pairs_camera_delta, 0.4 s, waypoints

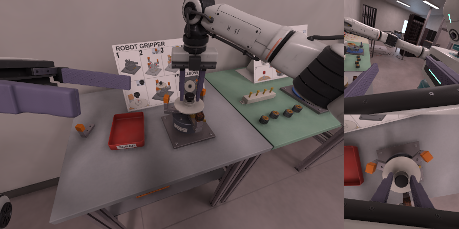R 64 -64 525, 0 73 68, 100 2 -2, 45. L -90 -34 191, 99 12 -3, -6 33 -94, 128. Head -1 43. Camera 475, 0 -73 -68

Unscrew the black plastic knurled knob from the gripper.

R: position x=+0 y=+1 z=-1 rotation rx=+0.0 ry=+38.5 rz=+35.9 | L: position x=+0 y=+0 z=+0 | head pan=-0.1 tilt=-0.1
